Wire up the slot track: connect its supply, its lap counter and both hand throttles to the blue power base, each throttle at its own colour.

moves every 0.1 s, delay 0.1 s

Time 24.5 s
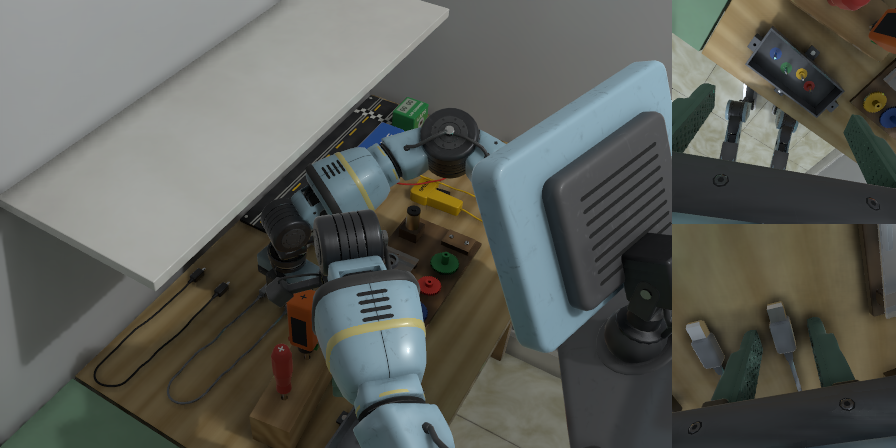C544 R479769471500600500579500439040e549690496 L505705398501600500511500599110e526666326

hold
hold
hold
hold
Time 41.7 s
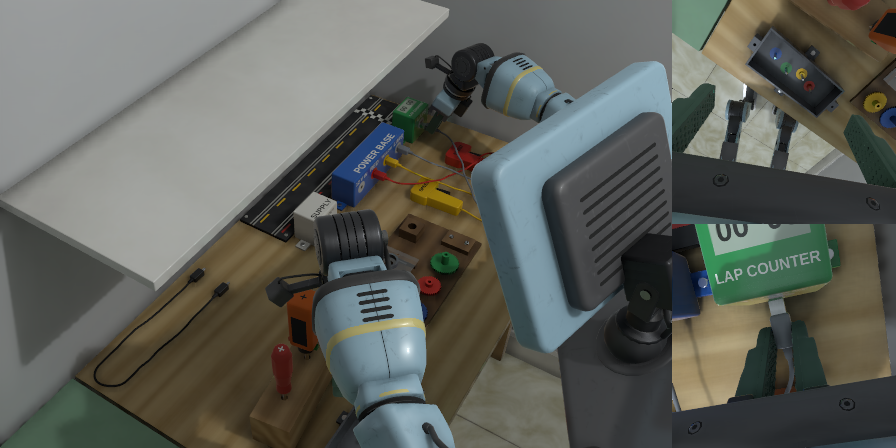C544 R557760602470594518552501585015e619712529 L505705398501600500511500599110e526666326

R492497512
R487497514503501502500
R483497514
R480498515
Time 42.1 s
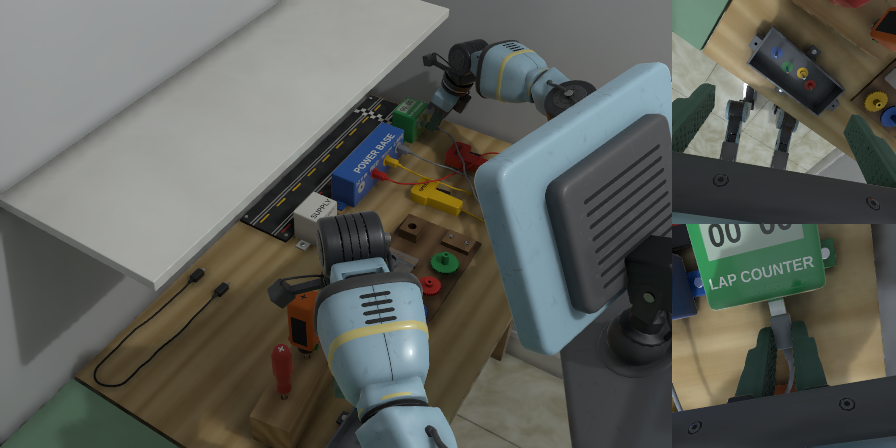C544 R556759603473595514552502585015e608698529 L505705397500600500511500599110e526666326

hold
hold
R496504506
R500504503
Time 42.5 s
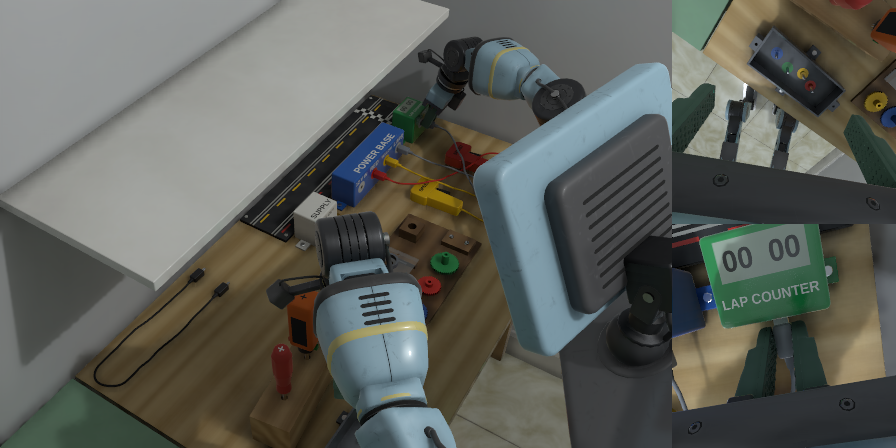C544 R553758604471594516552501585015e605697529 L505705397501600500511500599110e526666326

R502505500
hold
hold
hold
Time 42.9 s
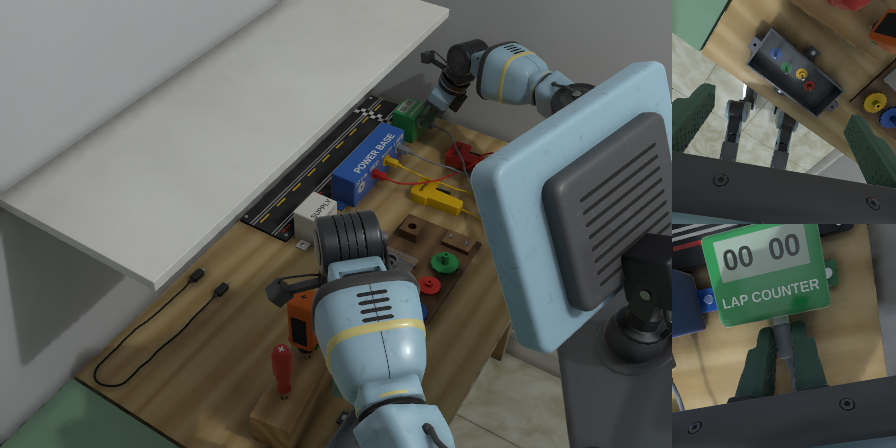C544 R554758605468593519553500585015e613700530 L505705398501600500511500599110e526666326

hold
R501505501
R500505503
R498505506500501498500
R496506508
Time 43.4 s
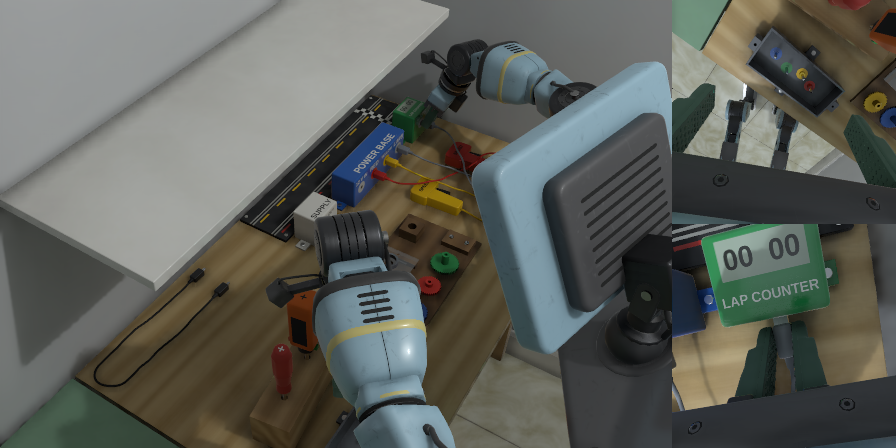C544 R554758605468593519553501585015e612699530 L505705397501600500511500599110e526666326

R494507510501502498500
R493507511
R492507512
R494507511
